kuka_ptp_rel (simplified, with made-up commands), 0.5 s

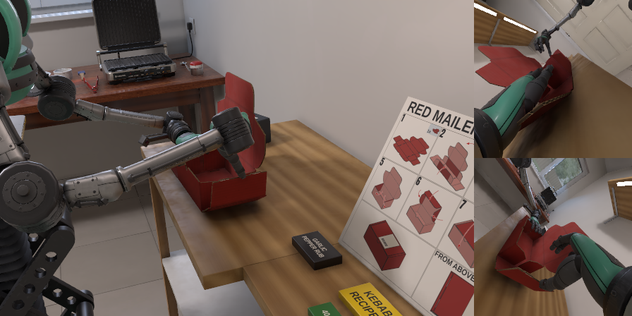R joints 14 36 -5 95 100 -74 -90, 475 -187 144, 34 45 -83, -3 88 47, 69, tips 15 0 124, 24 85 126, 6 84 125, -10 40 66, -21 39 59. L joints 22 24 -18 58 111 -75 -114, 465 128 -13, 19 -63 -75, -2 76 -65, 29, tips 56 -104 74, 26 -143 98, 4 -153 102, -17 -147 95, -40 -123 85. Torso joints 305. Base. Camera 200 -1184 543, 25 90 -36, 95 -30 -8

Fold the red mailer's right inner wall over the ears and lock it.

R: PTP_REL {A1 -3.63, A2 2.02, A3 8.69, A4 -12.23, A5 6.46, A6 -3.12, A7 -19.39}
R: GRIP(51.1)
R: SET_thumb({thumb_x 0.0, thumb_y 4.7, thumb_z 0.1})
R: SET_index({index_x 0.0, index_y -2.2, index_z 0.0})
R: SET_middle({middle_x -0.1, middle_y -7.4, middle_z 0.1})
R: SET_ring({ring_x -0.9, ring_y -0.6, ring_z 0.4})
R: SET_little({little_x -0.3, little_y 0.0, little_z 1.0})
L: PTP_REL {A1 -0.09, A2 0.09, A3 0.04, A4 0.28, A5 0.01, A6 0.04, A7 0.15}
L: GRIP(25.5)
L: SET_ring({ring_x -0.5, ring_y 0.6, ring_z 0.9})
